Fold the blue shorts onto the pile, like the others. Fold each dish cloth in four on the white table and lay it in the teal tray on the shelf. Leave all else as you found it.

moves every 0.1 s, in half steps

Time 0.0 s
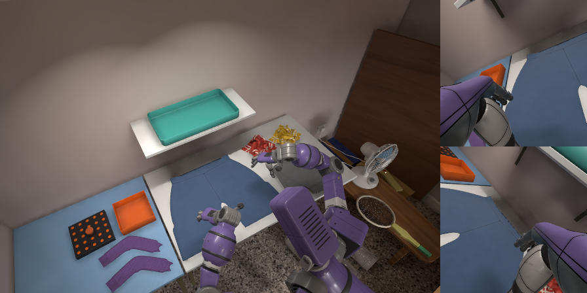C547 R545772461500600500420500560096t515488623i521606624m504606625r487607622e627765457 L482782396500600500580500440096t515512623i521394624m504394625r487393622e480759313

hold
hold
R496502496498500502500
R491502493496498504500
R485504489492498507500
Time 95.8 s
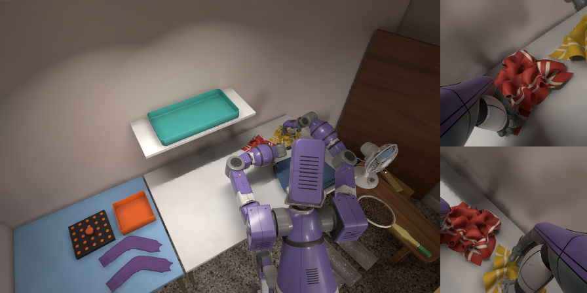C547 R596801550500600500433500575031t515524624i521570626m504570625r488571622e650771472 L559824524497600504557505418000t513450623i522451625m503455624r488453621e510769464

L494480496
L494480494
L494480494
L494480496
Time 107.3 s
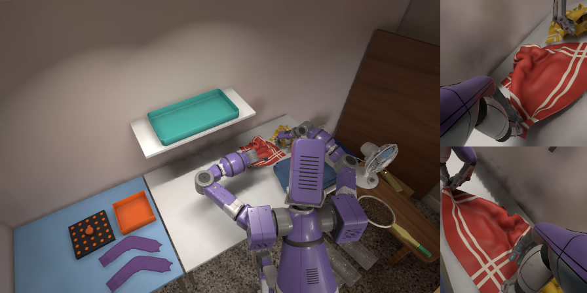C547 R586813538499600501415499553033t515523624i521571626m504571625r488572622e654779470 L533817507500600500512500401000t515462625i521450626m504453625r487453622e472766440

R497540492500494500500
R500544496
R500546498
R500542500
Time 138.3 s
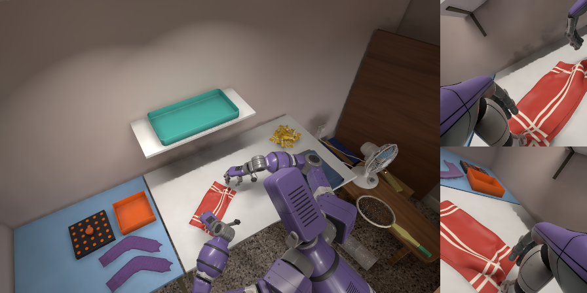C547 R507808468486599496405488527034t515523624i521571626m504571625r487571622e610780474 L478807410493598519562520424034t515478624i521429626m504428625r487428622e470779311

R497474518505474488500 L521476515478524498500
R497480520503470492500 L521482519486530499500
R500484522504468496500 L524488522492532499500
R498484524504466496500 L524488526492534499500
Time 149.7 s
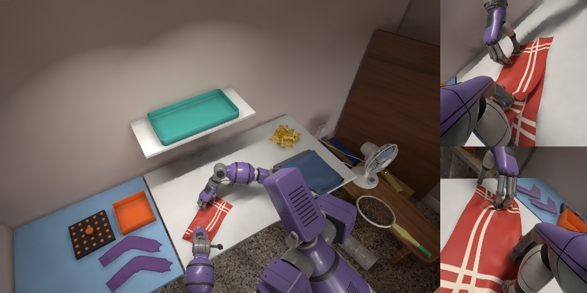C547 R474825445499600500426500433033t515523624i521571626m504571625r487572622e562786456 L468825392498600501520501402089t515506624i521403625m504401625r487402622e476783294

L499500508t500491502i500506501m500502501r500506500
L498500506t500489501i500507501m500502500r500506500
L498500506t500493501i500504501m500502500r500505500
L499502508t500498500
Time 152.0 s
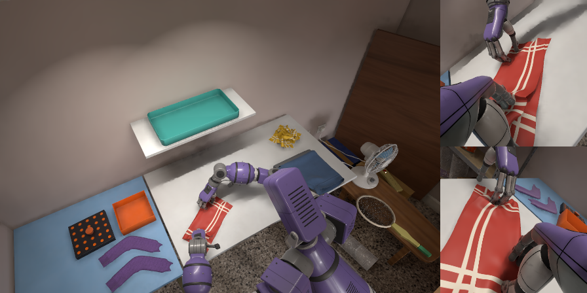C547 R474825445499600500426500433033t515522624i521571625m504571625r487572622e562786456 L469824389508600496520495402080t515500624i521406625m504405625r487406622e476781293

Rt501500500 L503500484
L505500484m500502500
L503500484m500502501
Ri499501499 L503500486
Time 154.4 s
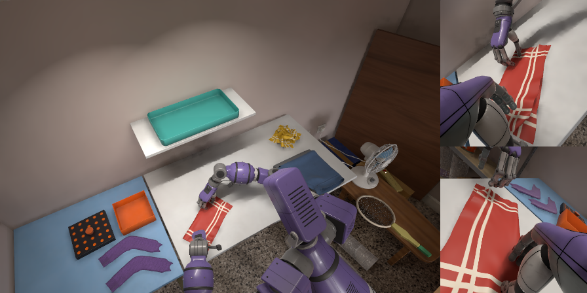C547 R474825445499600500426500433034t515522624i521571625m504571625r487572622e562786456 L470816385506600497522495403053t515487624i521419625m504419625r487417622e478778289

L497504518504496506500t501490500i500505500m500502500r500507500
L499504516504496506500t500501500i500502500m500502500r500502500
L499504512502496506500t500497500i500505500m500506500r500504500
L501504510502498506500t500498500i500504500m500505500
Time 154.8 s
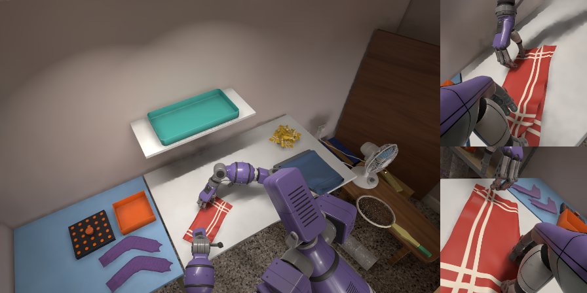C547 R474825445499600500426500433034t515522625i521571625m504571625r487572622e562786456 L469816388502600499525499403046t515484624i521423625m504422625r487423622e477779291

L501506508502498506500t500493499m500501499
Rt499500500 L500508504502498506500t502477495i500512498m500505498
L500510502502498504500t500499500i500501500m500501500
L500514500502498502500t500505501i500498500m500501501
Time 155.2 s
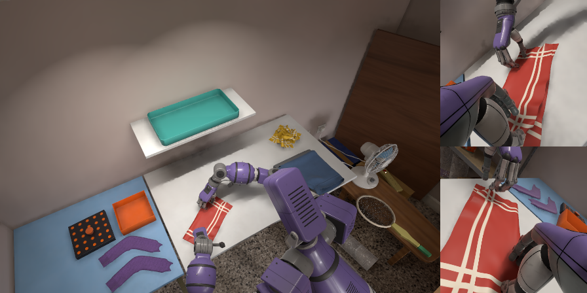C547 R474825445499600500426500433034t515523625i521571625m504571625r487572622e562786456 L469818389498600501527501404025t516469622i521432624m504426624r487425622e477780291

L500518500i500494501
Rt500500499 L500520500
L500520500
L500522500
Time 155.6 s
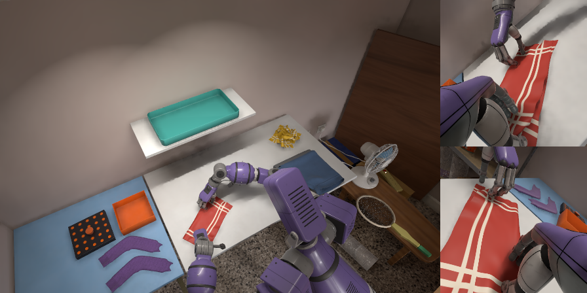C547 R474825445499600500426500433034t515523624i521571625m504571625r487572622e562786456 L469822389498600501527502404040t515480624i521426625m504425625r487425622e477781291

L500522500
L500514500
L500506500
Ri500499500 L500502500
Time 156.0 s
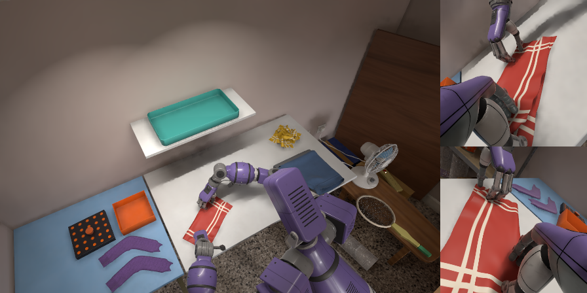C547 R474825445499600500426500433033t515523624i521571625m504571625r487572622e562786456 L469825389498600501527502404040t515480624i521426625m504425625r487425622e477781291

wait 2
Lt500506500i500494500m500495500r500495500
Lt500514500i500486500m500489500r500489500
Ri500501500 Lt500522499i500479499m500484500r500485500
Lt500527498i500476498m500480499r500483500
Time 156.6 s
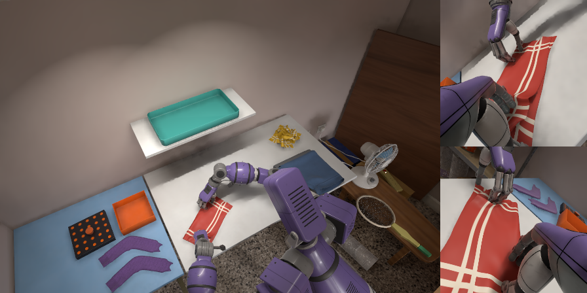C547 R474825445499600500426499433034t515523624i521571625m504571625r487572622e562786456 L469825389498600501527502404069t515496624i521409625m504413625r487413622e477782291

Lt500524497i500487499m500481499r500487499
Lt500512499i500497501m500485499
Lt500497501i500503501m500495500
Ri499500500 Lt500491502m500503500
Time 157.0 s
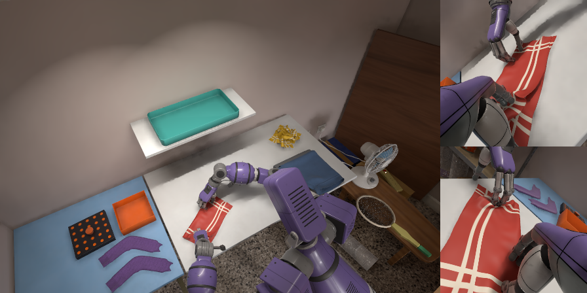C547 R474825445499600500426500433034t515523624i521571625m504571625r487572622e562786456 L469825389498600501527502404095t515510623i521402625m504397625r487402621e477782291

Lm500506501
L498500502
L498500504
Ri501500500 L498500506t500499500
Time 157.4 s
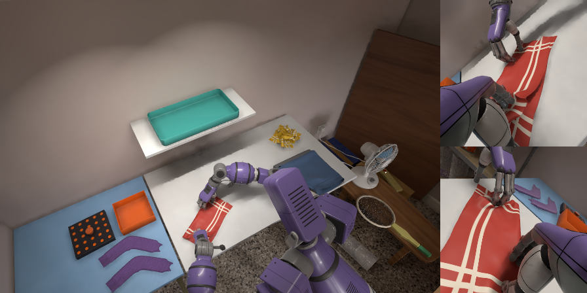C547 R474825445499600500426500433034t515523624i520571625m504571625r487572622e562786456 L469825390498600501527502404086t515504624i521403625m504403625r487402621e477782291

L498500506m500501500
L498500506
L498500504
L498500504
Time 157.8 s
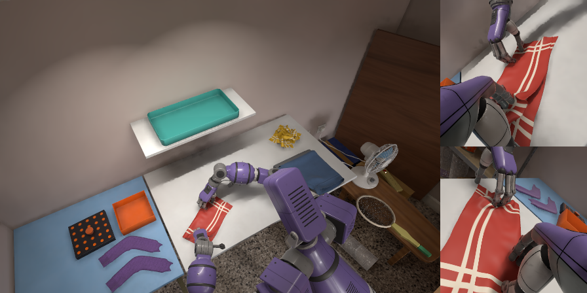C547 R474825445499600500426500433034t515523624i521571625m504571625r487572622e562786456 L469825391498600501527502404085t515503624i521403625m504404625r487402621e477782292

L498500504
L498500504
L498500504
L498500504
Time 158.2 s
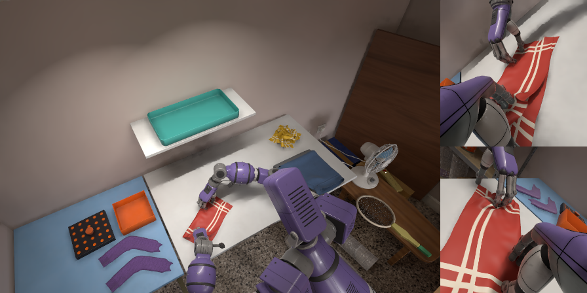C547 R474825445499600500426500433034t515523624i521571625m504571625r487572622e562786456 L468825392498600501527502404085t515503624i521403625m504404625r487402621e476782293

L498500506
hold
L500500506
L498500504
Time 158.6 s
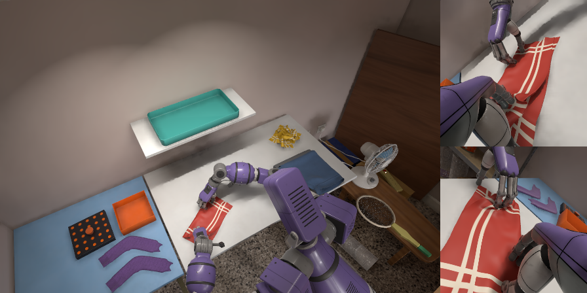C547 R474825445499600500426500433034t515523624i521571625m504571625r487572622e562786456 L468825393498600501527502404085t515503624i521403625m504404625r487402621e476783294

L498500504
L498500504
L498500504
L498500504
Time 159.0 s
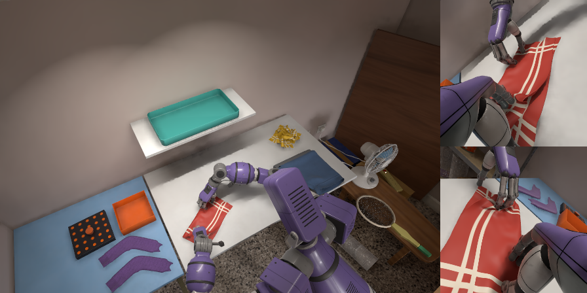C547 R474825445499600500426500433034t515523624i521571625m504571625r487572622e562786456 L468825394498600501527502404085t515503624i521403625m504404625r487402621e475783295

L498500504
L498500506
hold
hold
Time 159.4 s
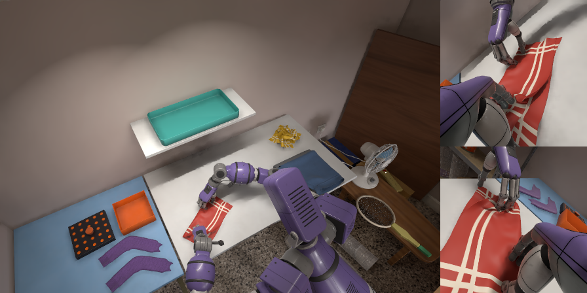C547 R474825445499600500426500433034t515523624i521571625m504571625r487572622e562786456 L468825395498600501527502404085t515503624i521403625m504404625r487402621e475783296

hold
L500486500502500506500
L502474502505500512500
L500470504507500514500
L499476510507500512500e500492496
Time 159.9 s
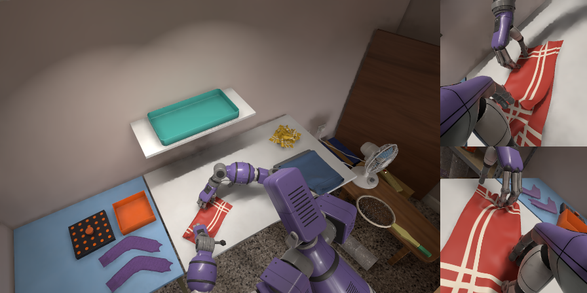C547 R474825445499600500426500433034t515523624i521571625m504571625r487572622e562786456 L468821395492600504527506404085t515503624i521403625m504404625r487402621e475782295

L491482519507500512500e496496506
L486488529507500514500e493502517
L483494535507500514500e492508525
L481496537507500514500e490506531
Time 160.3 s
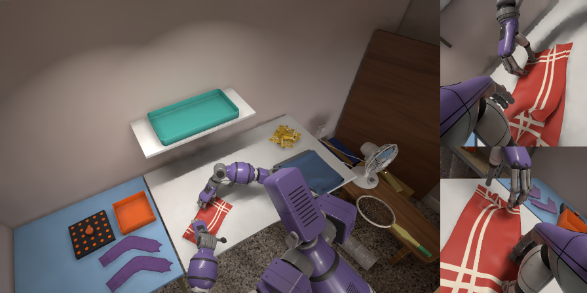C547 R474825445499600500426500433034t515523624i521571625m504571625r487572622e562785456 L465818401483598509526513404085t515503624i521403625m504404625r487402621e474782298

L481504536505500510500
L482512533505500508500
L490524523
L497530508
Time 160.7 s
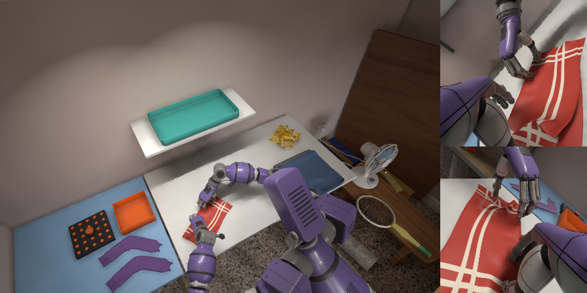C547 R474825445499600500426500433034t515522624i521571625m504571625r487572622e562786456 L461820407478597512525517405085t515503624i521403625m504404625r487402621e473785304

L498520500
L500508500
hold
hold
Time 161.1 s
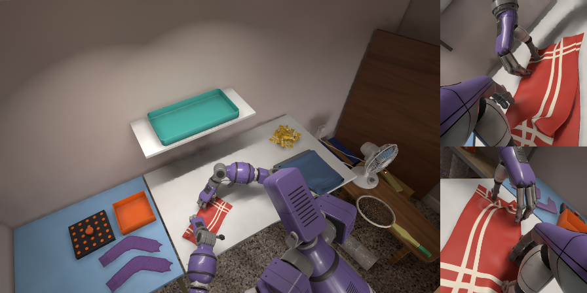C547 R474825445499600500426500433034t515522624i521571625m504571625r487572622e562786456 L461823407477597512525518405085t515503624i521403625m504404625r487402621e473786304

L504500494
L505500486
L505500484
L507500483
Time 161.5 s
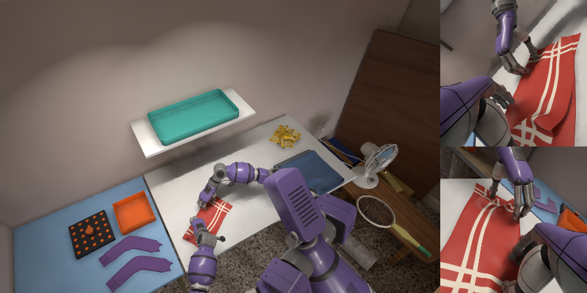C547 R474825445499600500426499433034t515523624i521571625m504571625r487572622e562786456 L462823405477597512525518405085t515503624i521403625m504404625r487402621e473785302

L507500483
L507500483t500501500
L507502485
L507502485
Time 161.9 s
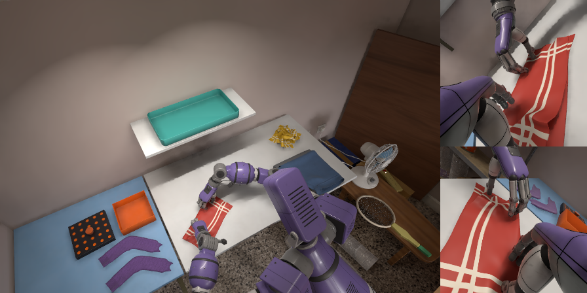C547 R474825445499600500426499433034t515523624i521571625m504571625r487572622e562786456 L463823402477597512525518405085t515503624i521403625m504404625r487402621e474785298

L507500483
L507500483
L507500483
L507500483
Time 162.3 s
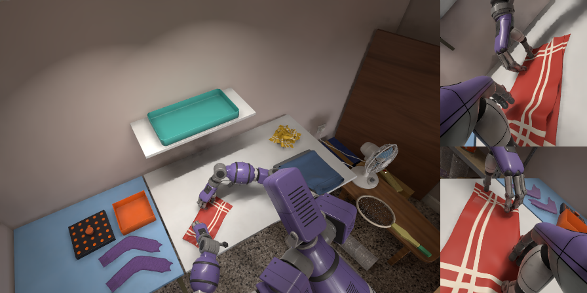C547 R474825445499600500426499433034t515523624i521571625m504571625r487572622e562786456 L465823399477597512525518405085t515503624i521403625m504404625r487402621e476784295

Ri499500500 L507500485
L507500483
L509502483
L507502485
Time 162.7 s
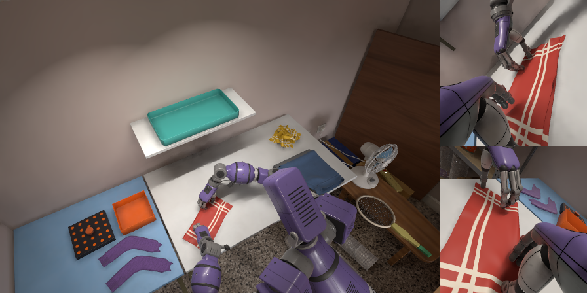C547 R474825445499600500426499433034t515523624i520571625m504571625r487572622e562786456 L466823395477597512525518405085t515503624i521403625m504404625r487402621e477783291

L503500492
hold
Ri501500500
hold
Rt500500501 L500498498
L500480498500504500500
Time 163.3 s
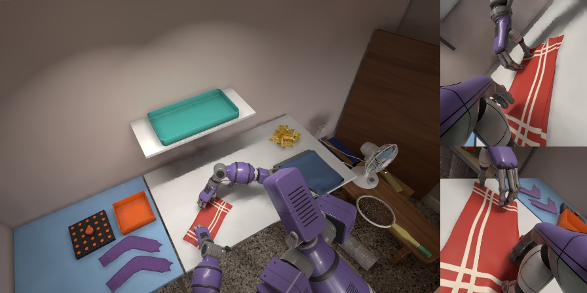C547 R474825445499600500426500433034t515523624i521571625m504571625r487572622e562786456 L467823394477597512525518405085t515503624i521403625m504404625r487402621e478783290

L502462500498508498500
L502452504494512496500
L505452512491514493500
L507456518491516493500
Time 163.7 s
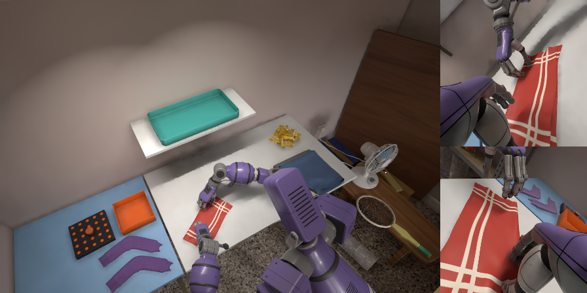C547 R474825445499600500426500433033t515523625i521571625m504571625r487572622e562786456 L468814395481598510518514403085t515504624i521403625m504404625r487402621e476780292

L510462521494516494500
L505476516496510496500
L500490506
hold
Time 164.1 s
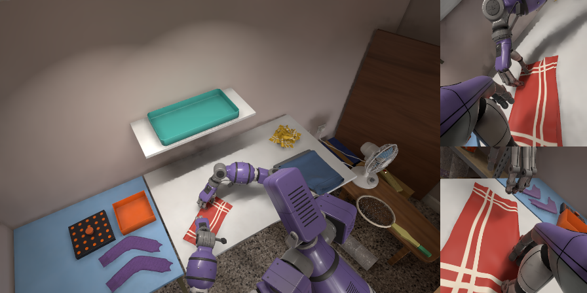C547 R474825445499600500426500433033t515523625i521571625m504571625r487572622e562786456 L469809398485598508511510401085t515504624i521403625m504404625r487402621e474779297

hold
hold
R500476500e500480504 L513500511500502500500t500494500i500507500m500505500r500507500e497494510
R500452500t501499499 L528500522500506498500t500488500i500512500m500511500r500512500
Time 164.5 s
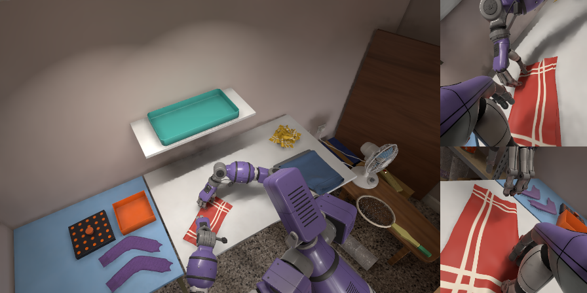C547 R474823445499600500426500433034t515523625i521571625m504571625r487572622e562784456 L470809398485598508511510401083t515503624i521404625m504404625r487403621e474779298

R502452502500498500500 L536500531498512498500t500488500i500513500m500512500r500513500
R506474504500496500500t500500499 L538502531496518498500t500488500i500513500m500512500r500513500
R510486505500496500500t499500500 L542500533496520498500t500489500i500513500m500512500r500512500
R517488507500496500500 L545500535498520496500t500489500i500512500m500512500r500512500
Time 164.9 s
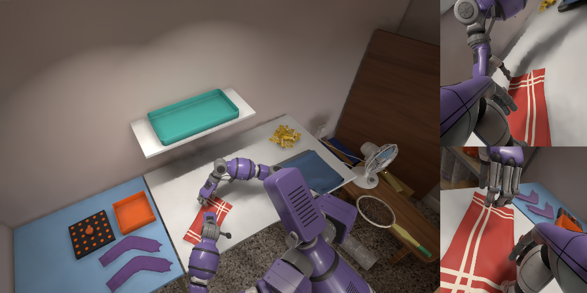C547 R475816445499600500427500431034t515522624i521571625m504571625r487572622e562781457 L479809406487599507498507400048t515486624i521423625m504422626r487422621e471779306

R521486509500496500500 L547500537498522496500t500490500i500505500m500505500r500505500
R523488510500494500500 L549502537496522496500t500498500i500504500m500505500r500504500
R529490514 L553502538496520496500t500497500r500502500
R535492515500496498500 L555500540496520496500m500502500e494498557
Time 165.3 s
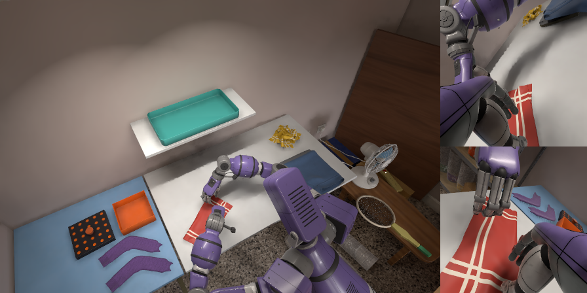C547 R481813448499600501430500429034t515522624i521571625m504571625r487572622e566780460 L490809414491599506483505402036t515480624i521429625m504428626r487428621e470781316

R539490517500496498500 L559500542498522498500t501485497i500508498m500504498e496496560
R541492517500494500500 L561502544498520498500t500498500i500501500m500501500
R548494521500494500500 L565502545496520496500i500499500
R552494522498496498500 L567502545496520496500
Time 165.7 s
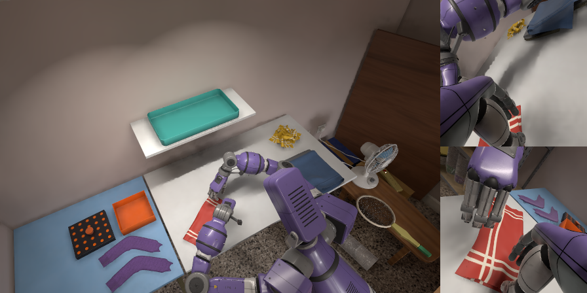C547 R489812451499600501432500426034t515522624i521571625m504571625r487572622e574781464 L501809422494600505470503405029t515475624i521431625m504430625r487428621e469781330

R556494524498496498500 L572502547498522496500
R558496526500494500500 L574502549498522496500
R564498527500494500500e558500522 L578502553496520496500e520496583
R570498529 L582502554496520496500e526494584
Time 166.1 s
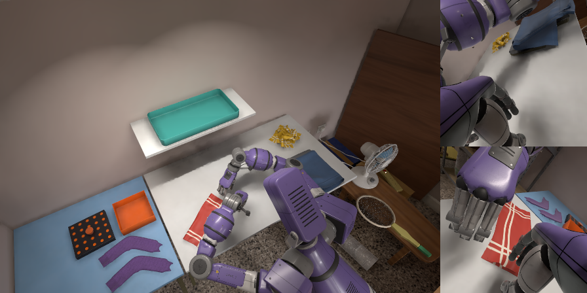C547 R503811457499600500435500424034t515522624i521571625m504571625r487572622e585782469 L519810434497600502454501411033t515477624i521430625m504429625r487428621e472781347

R572498531500496498500 L584502554498520498500e532494586
R577498533500494498500 L586504556498522498500
R581498536 L593504559498522496500
R577498535498496498500 L588502556498518496500
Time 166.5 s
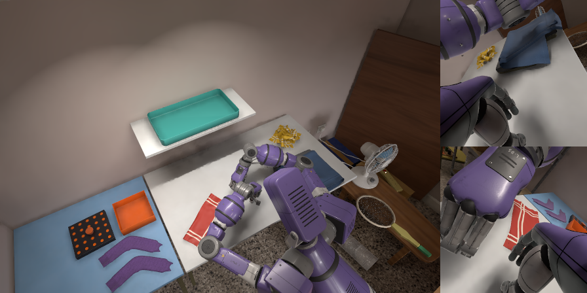C547 R519811465500600501437500422034t515522624i521571625m504571625r487572622e599783473 L538810446500600500441500419033t515477624i521430625m504429625r487428621e481781366

R550500520 L557502534498512498500
R519500507 L521500513
hold
hold
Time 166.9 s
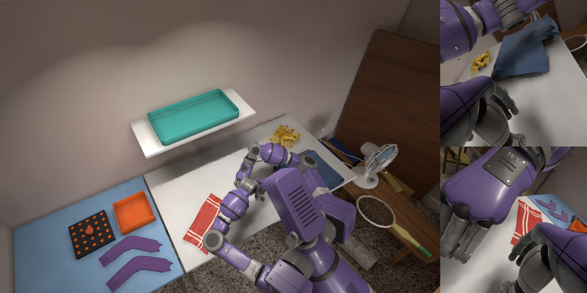C547 R524811466500600500438500421034t515522624i521571625m504571625r487572622e604783474 L543810449500600499438499422033t515477624i521430625m504429625r487428621e485781373

hold
hold
B504502504
B514509515
B526518529
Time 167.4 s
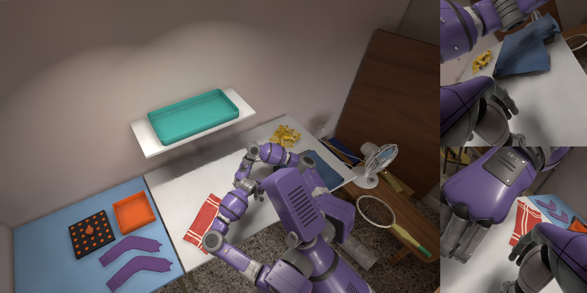C547 R520810465500600500439500420034t515522624i521571625m504571625r487572622e599783474 L540810448499600500439499421033t515477624i521430625m504429625r487428621e482781371

B537526541
B542529546
B539527542
B529520532
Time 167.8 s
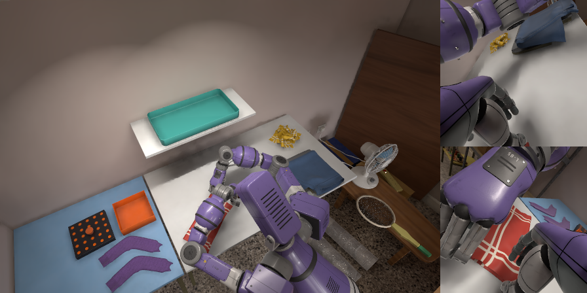C547 R489811458501600500448500414034t515522624i521571625m504571625r487572622e564783475 L510811443500600500448500414033t515477624i521430625m504429625r487428621e461781359

B516511518
hold
R508498501500500502500
hold
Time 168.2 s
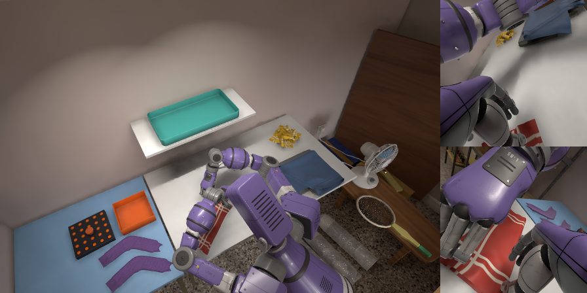C547 R478810454501600500452500412034t515522624i521571625m504571625r487572622e555783475 L500810440500600500452500412033t515477624i521430625m504429625r487428621e455781355

hold
hold
hold
R498518500500504500500 L498520498500502500500
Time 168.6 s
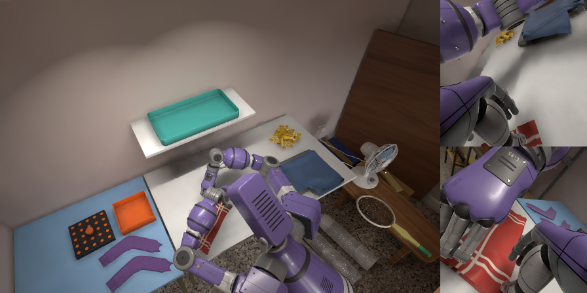C547 R478811454500600500452500412034t515522624i521571625m504571625r487572622e556783475 L500810440500600500452500412033t515477624i521430625m504429625r487428621e456781355

R494538498500508502500 L492540499500504502500
R492548499500510502500 L492550499502506502500
R494548498500510502500 L494548498
R498548500 L498548498500504500500
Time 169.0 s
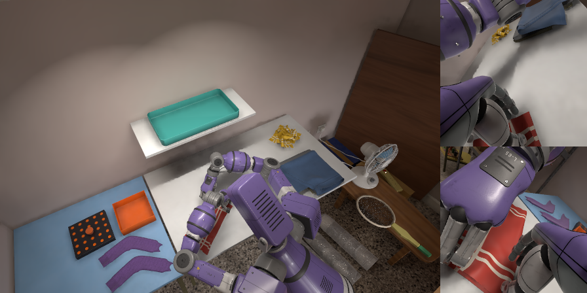C547 R476819454499600500447500415034t515522624i521571625m504571625r487572622e558787475 L498820440499600501450500414033t515477624i521430625m504429625r487428621e455786353

R500544500500504502500 L500544500
R500528500 L500528500
hold
R500506500 Li500499501
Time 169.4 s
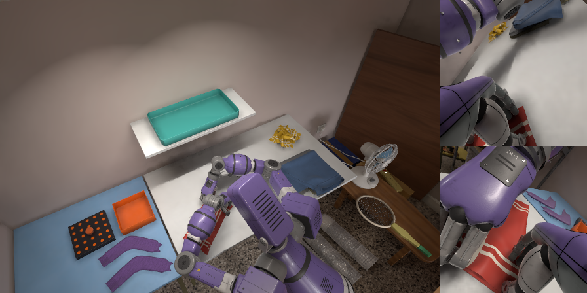C547 R476825454498600500445500416034t514522624i521571625m504571625r487572622e559790475 L498825440499600501448500414033t515477624i521430625m504430625r487428621e456790353

L500506500500500500500m500499500
Rt501501501
Lt500497500i500502500m500502500r500502500
L498508498t500495500i500505500m500504500r500504500
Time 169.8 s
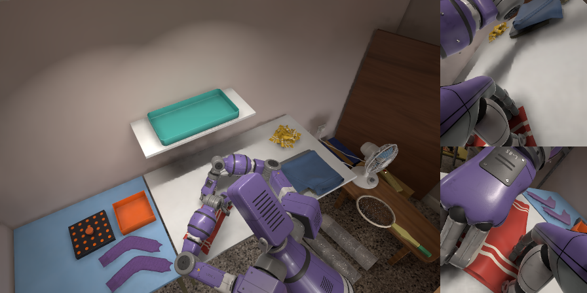C547 R476825454498600501445500416034t515523625i521571625m504571625r487572622e559790475 L498825440499600501448500414032t515477624i521430625m504430625r487429621e456790353

R498506498 L498508496r500504500
R498506496 L496508496t500495500i500506500m500505500r500504500
R496506496t501501500 L496508496t501495500i500506500m500505500r500504500
R496508496 L496508496t501495500i500506500r500504500
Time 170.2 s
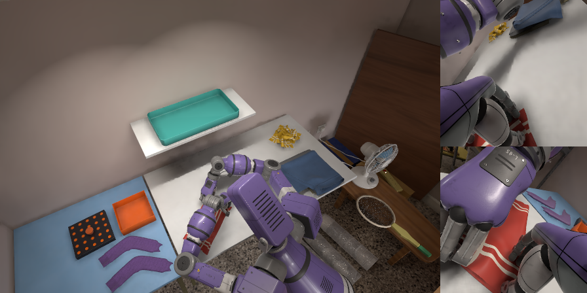C547 R476825453499600501445500416035t515521625i521571625m504571625r487572622e559790474 L498825439499600501448500414023t515473625i521436626m504435625r487434621e456790352

R498508496 L496508494t500495500i500506500m500505500r500504500
R498508494 Lt500494499i500507499m500505500r500504500
Rt501503499 L498508494t500494499i500507499m500505500r500504500
R496508496t501504499 L498508494t500494500i500507500m500505500r500504500
